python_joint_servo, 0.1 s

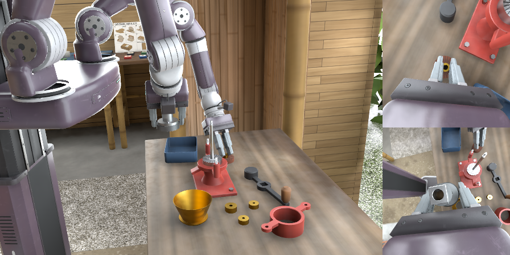R joints 1 14 36 118 63 39 19, 308 -67 247, -12 56 -82, 98 19 -1, 58. L joints 21 52 58 58 78 36 20, 451 205 33, 26 -51 -82, -89 -45 -1, 18. Torso joints 838. Base. Camera 453 -956 552, -9 93 -35, 100 8 -5
right.servo_j([0.009, 0.251, 0.628, 2.062, 1.099, 0.674, 0.331])
right.gripper.move(0.058)
left.servo_j([0.373, 0.904, 1.008, 1.012, 1.370, 0.624, 0.355])
left.gripper.move(0.018)
torso.move(0.838)
base.move(0.000, 0.000, 0.000)

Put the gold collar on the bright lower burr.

right.servo_j([0.010, 0.249, 0.627, 2.064, 1.098, 0.676, 0.331])
right.gripper.move(0.047)
left.servo_j([0.371, 0.827, 1.019, 1.071, 1.361, 0.625, 0.368])
left.gripper.move(0.011)
